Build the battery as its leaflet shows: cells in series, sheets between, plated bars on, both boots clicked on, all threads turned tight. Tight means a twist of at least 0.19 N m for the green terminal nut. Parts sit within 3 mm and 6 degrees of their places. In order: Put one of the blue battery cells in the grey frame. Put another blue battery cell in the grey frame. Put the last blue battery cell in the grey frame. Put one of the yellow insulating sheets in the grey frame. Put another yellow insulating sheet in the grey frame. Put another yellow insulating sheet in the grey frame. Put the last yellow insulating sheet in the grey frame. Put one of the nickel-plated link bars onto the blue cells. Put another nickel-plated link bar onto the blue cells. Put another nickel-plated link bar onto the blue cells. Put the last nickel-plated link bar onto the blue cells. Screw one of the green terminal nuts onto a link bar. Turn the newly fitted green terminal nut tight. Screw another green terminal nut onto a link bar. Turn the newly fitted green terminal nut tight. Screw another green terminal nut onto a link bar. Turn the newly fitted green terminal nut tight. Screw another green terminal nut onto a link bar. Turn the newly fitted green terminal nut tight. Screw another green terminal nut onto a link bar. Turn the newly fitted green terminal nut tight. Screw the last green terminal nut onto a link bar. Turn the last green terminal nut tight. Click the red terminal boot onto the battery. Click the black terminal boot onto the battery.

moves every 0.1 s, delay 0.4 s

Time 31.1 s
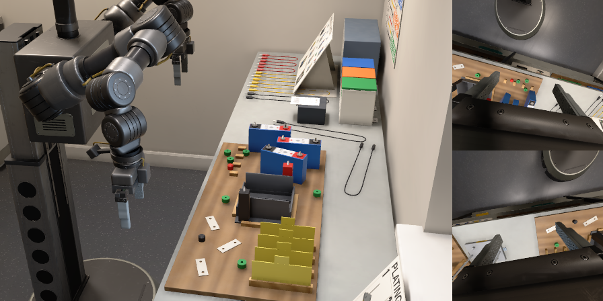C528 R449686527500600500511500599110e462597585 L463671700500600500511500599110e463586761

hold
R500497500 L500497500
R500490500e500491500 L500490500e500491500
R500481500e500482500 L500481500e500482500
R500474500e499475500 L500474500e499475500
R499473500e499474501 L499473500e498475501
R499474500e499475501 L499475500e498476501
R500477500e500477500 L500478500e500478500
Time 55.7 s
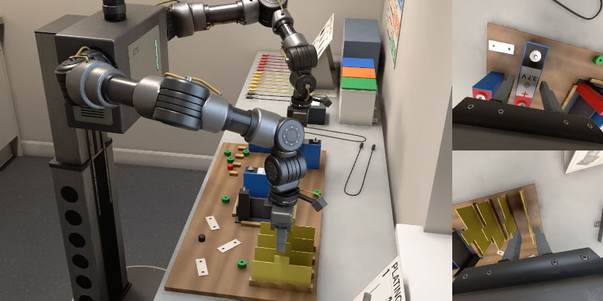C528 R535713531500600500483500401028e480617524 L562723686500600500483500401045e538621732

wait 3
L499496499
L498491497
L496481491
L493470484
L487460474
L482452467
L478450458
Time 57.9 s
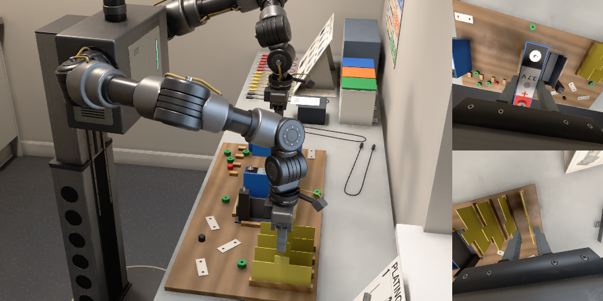C528 R536713531500600500483500401028e480617524 L538687637500600500484500401040e532597694

L497505496e499504494
L498501499500501500500e500501499
Le499499499
hold
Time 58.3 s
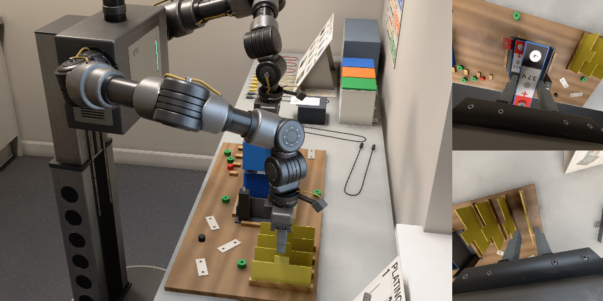C528 R536713531500600500483500401028e480617524 L532691623500600500483500401040e529600681

hold
hold
hold
hold
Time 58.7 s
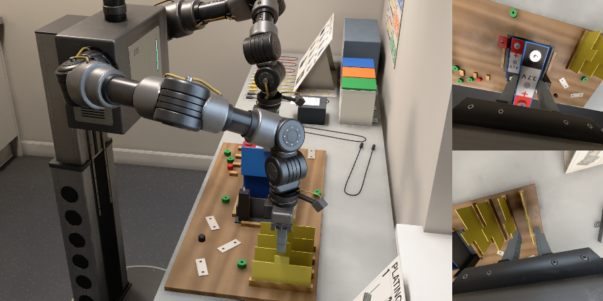C528 R536713531500600500483500401028e480617524 L531694621500600500483500402040e529601679

L499495502
hold
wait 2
L499499501
L499502500
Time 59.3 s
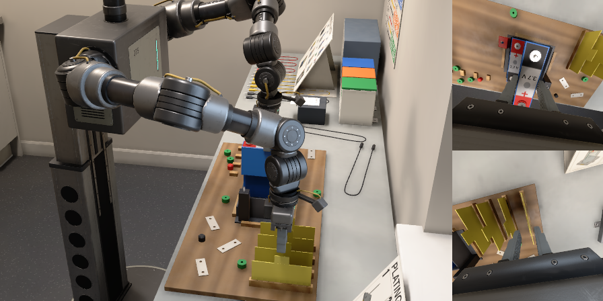C528 R536713531500600500483500401028e480617524 L531693622500600500483500402040e529601679

L499507501
L499509500
L499508501500499500500
L499504500
hold
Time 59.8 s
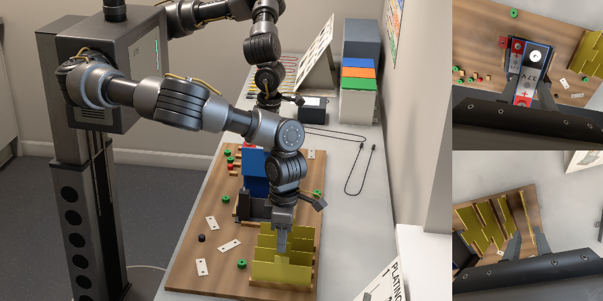C528 R536713531500600500483500401028e480617524 L531694622500600500483500402040e530602679

hold
hold
L499501501
L499508501
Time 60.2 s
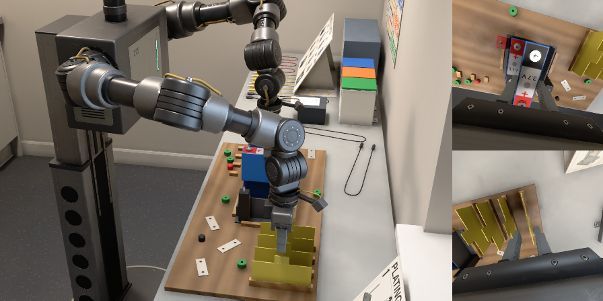C528 R536713531500600500483500401028e480617524 L531699622500600500483500401040e530605679

L499519501
L499527500e503519496
L499531500e502523493
L499530500e501521493
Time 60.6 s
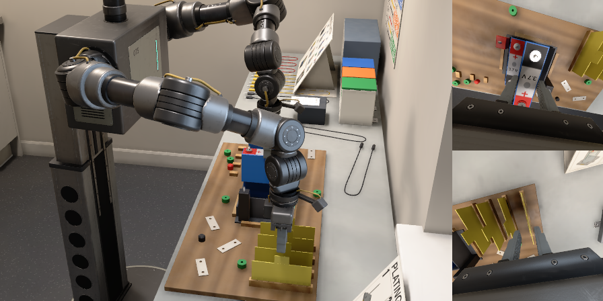C528 R536713531500600500483500401028e480617524 L531700622500600500483500401040e530605678

L499524500e501519495
L499517501e500513496
L498509501e500507498
L499504501e500504499
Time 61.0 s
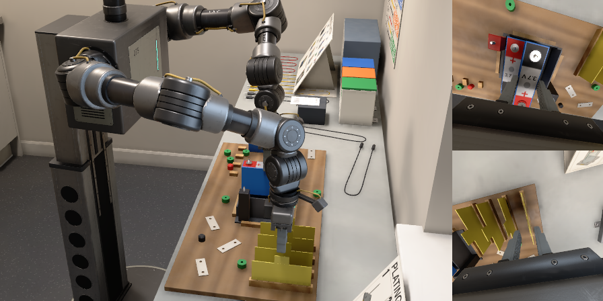C528 R536713531500600500483500401028e480617524 L531712622500600500483500401040e532613677

L499499501500500500500e500500500
Le499497499
hold
hold
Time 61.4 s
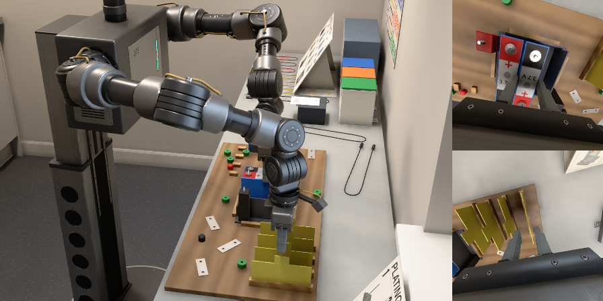C528 R536713531500600500483500401028e480617524 L531720622500600500483500401040e532620675

hold
L499499501500500500512
hold
hold
hold
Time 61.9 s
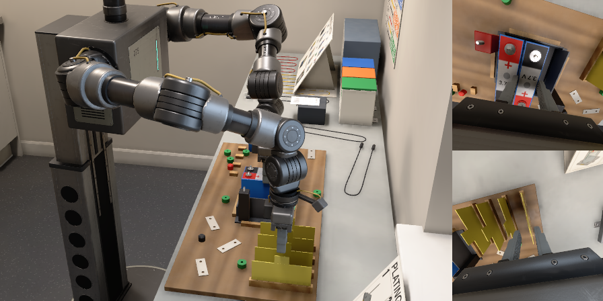C528 R536713531500600500483500401028e480617524 L531720622500600500483500401040e532620675

hold
hold
hold
hold
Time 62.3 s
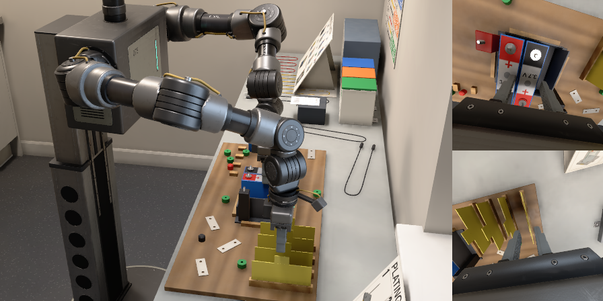C528 R535713531500600500483500401028e480617524 L531720622500600499483499401052e532620676

L500500500
hold
hold
hold
L500497502
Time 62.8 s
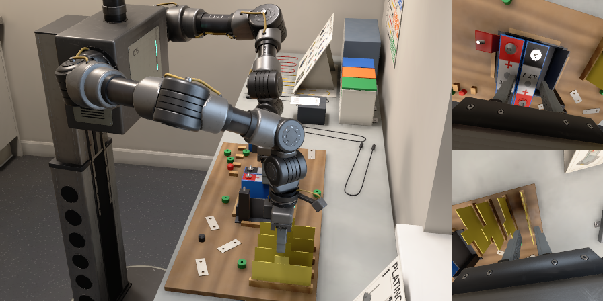C528 R535713531500600500483500401028e480617524 L531720622500600500483500401052e532620676

L500493506
L502487517
L503485531
L505485549
L506486563e513481556
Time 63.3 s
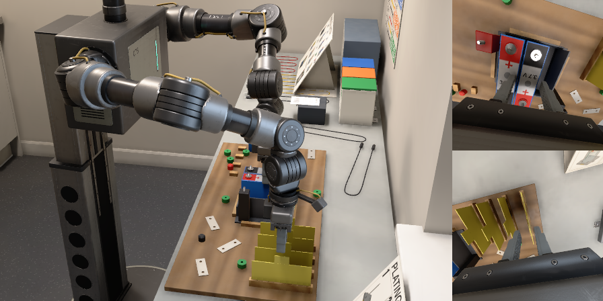C528 R535713531500600500483500401028e480617524 L531720622500600500483500401052e532620676

L507488572501499500500e512483566
L507491574e508487568
L507494576e504493573
L507495576e498492574
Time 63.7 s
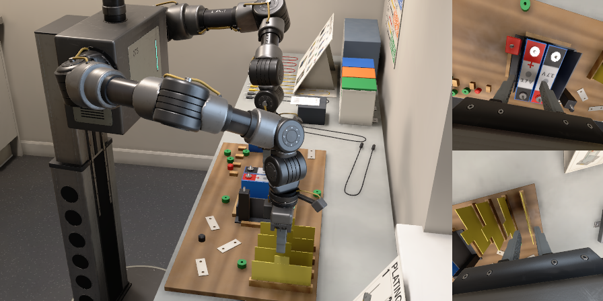C528 R535713531500600500483500401028e480617524 L532714636501600499483499401052e535615686

L507496577e493495575
L507496576e487495574
L507498576e482502576
L506500572e478513573
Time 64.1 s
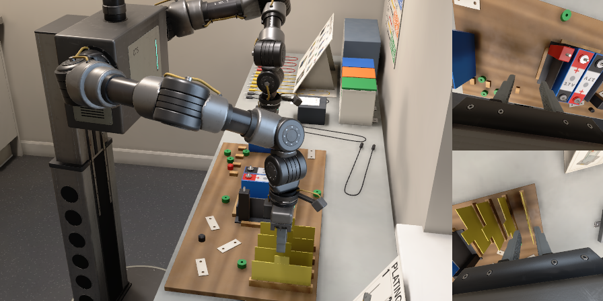C528 R535713531500600500483500401028e480617524 L535711664501600500484500401052e538610713

L505503562e477514563
L504506550501499501510
L503507532
L502506516
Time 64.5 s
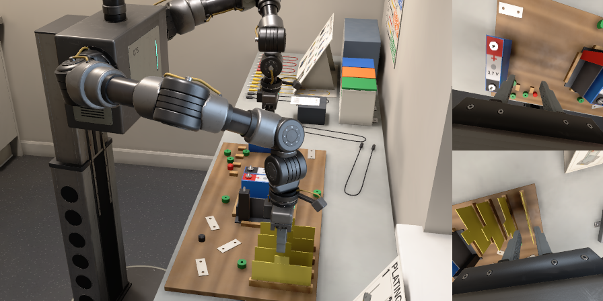C528 R535713531500600500483500401028e480617524 L537710694501600500484500401052e534609742

L501503506
hold
L500500500
hold
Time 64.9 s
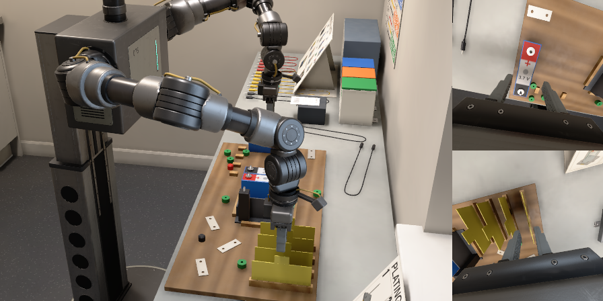C528 R535713531500600500483500401028e480617524 L538712711500600500485500401062e525613762

hold
hold
L500506500
L500512500499500499500e501512501
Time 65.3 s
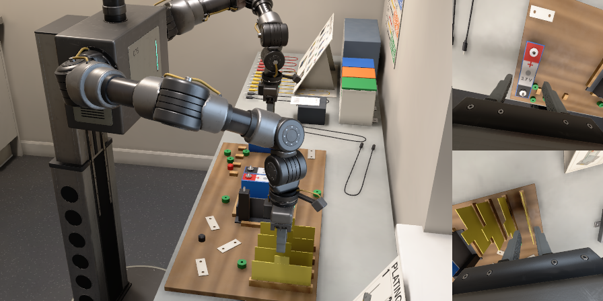C528 R535713531500600500483500401028e480617524 L538713712500600501485500401062e525614763

L500521500e502520502
L500525500e503523500
L500522501
L500513500
hold
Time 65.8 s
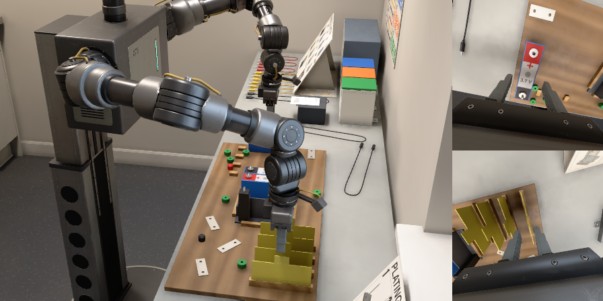C528 R535713531500600500483500401028e480617524 L538715712500600500485500401062e525616763

hold
L500500500
hold
hold
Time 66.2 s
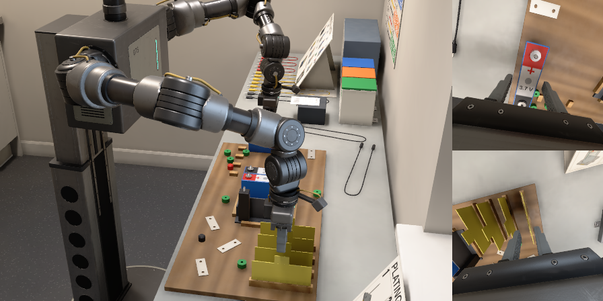C528 R535713531500600500483500401028e480617524 L539723712500600500485500401062e526623763

hold
L499500500500500500460
L499499500500500500460
L500500500500500500460
L500500500500500500460
L500500500500500500490
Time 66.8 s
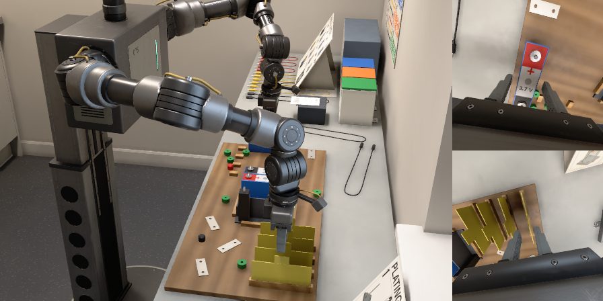C528 R535713531500600500483500401028e480617524 L539723712501600500485500401062e526623763

L500500500500500500490
L500500500500500500490
hold
hold
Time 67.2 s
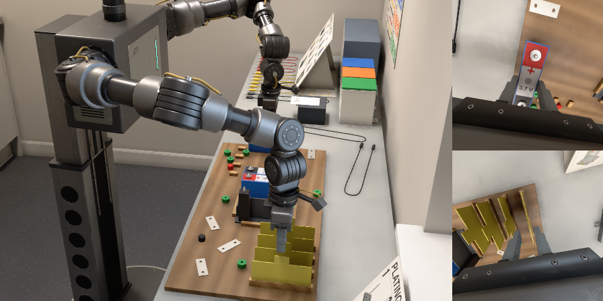C528 R535713531500600500483500401028e480617524 L538723712500600500485500401040e526623763

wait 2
L500496499
L500491497
L499481491
L498470484
L496461473500501499500
L495455463
L495455453
L495459446e513471453
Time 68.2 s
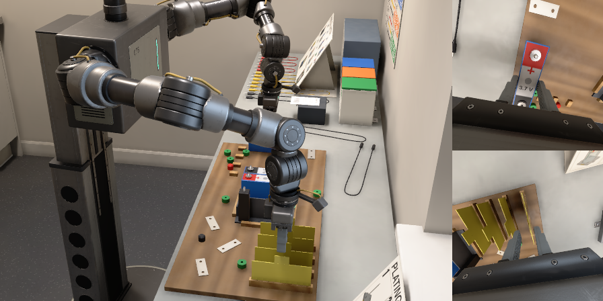C528 R536713531500600500483500401028e480617524 L539721711500600500485500401040e527622762

L493466440e513474445
L493471438e511477442
L492474435e509481440
L492477435e505483438
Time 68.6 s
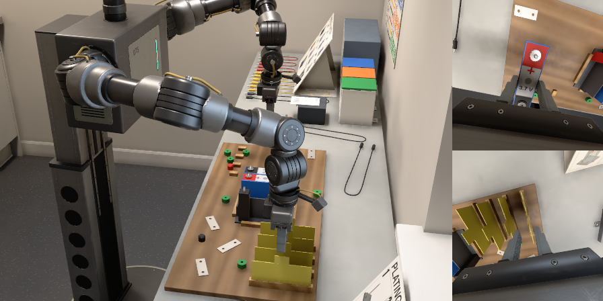C528 R535713531500600500483500401028e480617524 L537706698500600500484500401040e530612753

L492479434e502487438
L492481435500501500500e498488438
L492484434e494490437
L492486434e488486437
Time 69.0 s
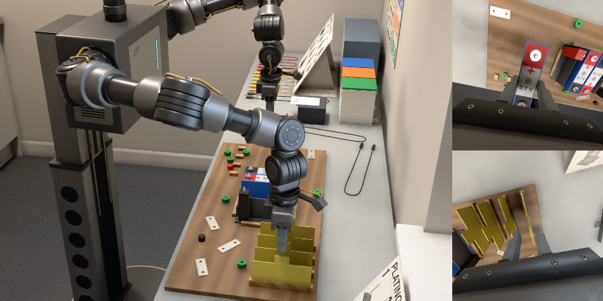C528 R536713531500600500483500401028e480617524 L535696675500600500484500401040e535604731

L492490434e483485437
L492493435e481491438
L492498440499501499500e481499443
L493503448e483507451
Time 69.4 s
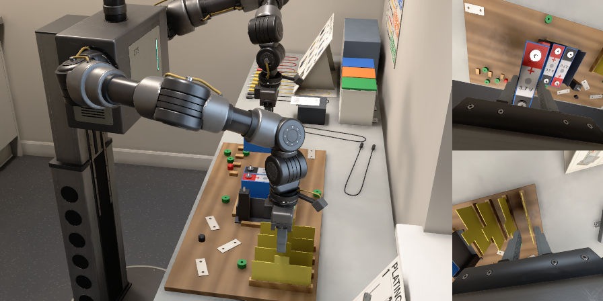C528 R536713531500600500483500401028e480617524 L533690649500600501484501401040e535600706

L495507461e486509462
L497508472e490511472
L499506485e494507483
L499503494e497504492
